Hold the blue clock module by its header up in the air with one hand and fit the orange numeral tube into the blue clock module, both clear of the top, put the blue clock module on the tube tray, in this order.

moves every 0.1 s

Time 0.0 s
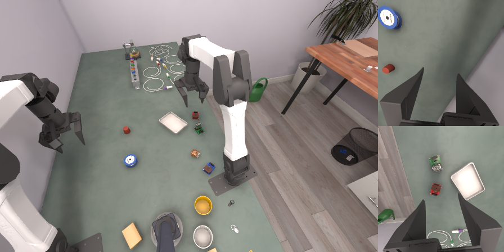C552 R508632388499600498410499457075 L393633330501600500410501457075

R500500500500500500460 L500500500500500500476
R500500500500500500460 L508500505500497499500
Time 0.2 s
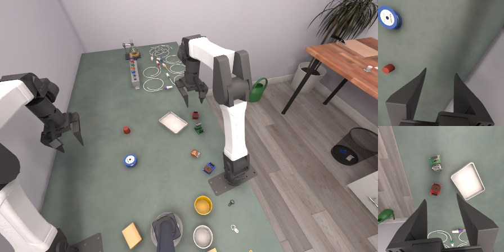C552 R508632388499600498410499457057 L393633330501600500410501457053

R500500500500500500460 L519501512499493497500
R508500496498502499471 L534502521500489496500
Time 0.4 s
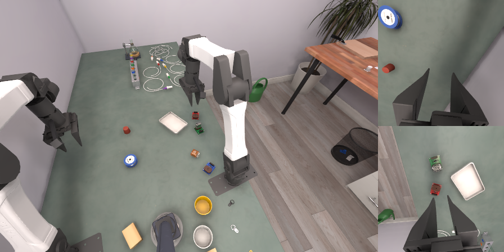C552 R508632388499600498410499457019 L394633331502600500410501456051

R519500489496505498500 L549502532501487495500
R532502483493508497500 L564505538502486494500
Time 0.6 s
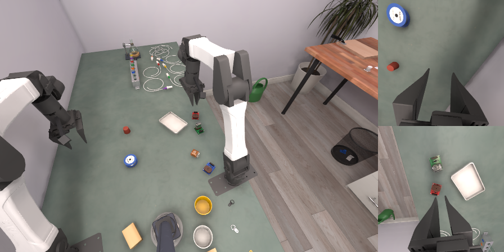C552 R508633388500600498409499458018 L399633335503600501412503453051

R543505478490512496500 L574507540501484493500
R551504473489515496500 L580508539500483493500
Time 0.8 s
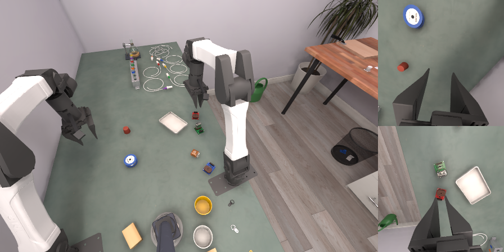C552 R514635385502600492407499463018 L408634340505600502414505449051

R552502469489516496500 L582507537500482493500
R551501464489516497500 L584508532499481492500
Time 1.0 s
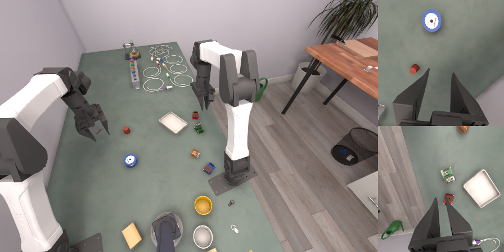C552 R521636382503599487405499470018 L419635345507600504417508445051

R548501460488516497500 L585508527497481492500
R545502457487517498500 L587509521496481492500
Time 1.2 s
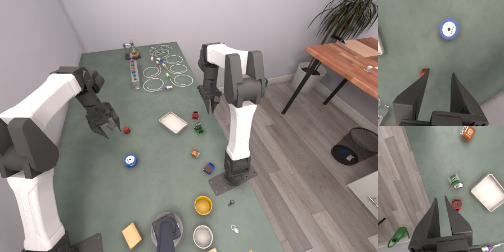C552 R528636377504598481403500477018 L429636349509599504420510440051

R541502455487517498500 L588510516495481492500
R536502454487517499500 L589511510495482492500
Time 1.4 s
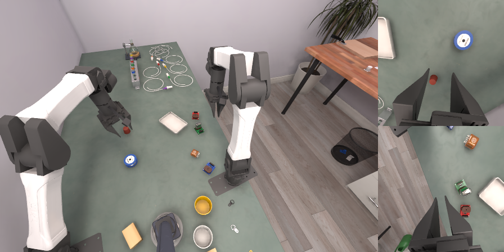C552 R534637372504597475401500484018 L441637352512599505424512436051

R531500453488516500500 L589511504494482492500
R523498460491513500500 L590510500493482492500
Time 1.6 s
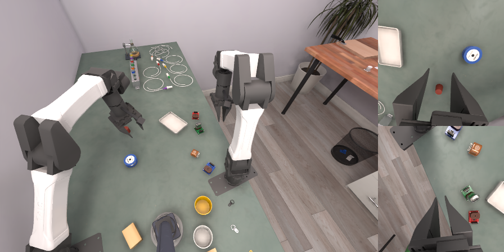C552 R538638366503595470400500491018 L452638352515599503428513432051

R514496471494510501500 L591509499493482492500
L592510496493482492500
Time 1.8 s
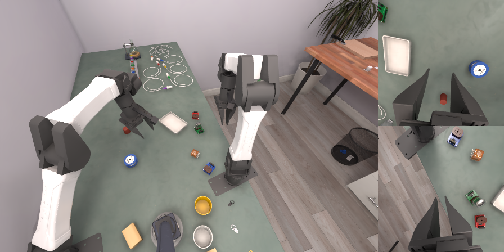C552 R541638362502594466400500495018 L464639352517598503432514428051

R501496490 L591512491491482493500
L589513485490483493500
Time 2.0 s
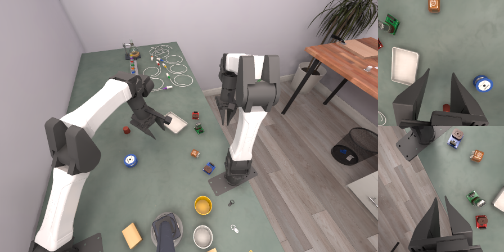C552 R541638362501594466400500496018 L475640351520598503437515424051

L587514481489483494500
L583515478489483495500
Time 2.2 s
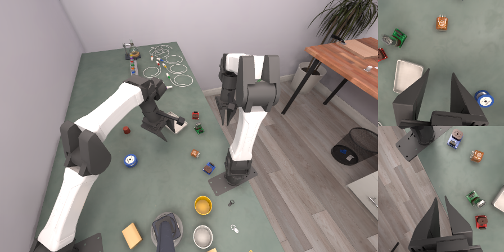C552 R541638362501594466400500496018 L487641349523597501441515420051

L577517475489484496500
L567519474489487497500
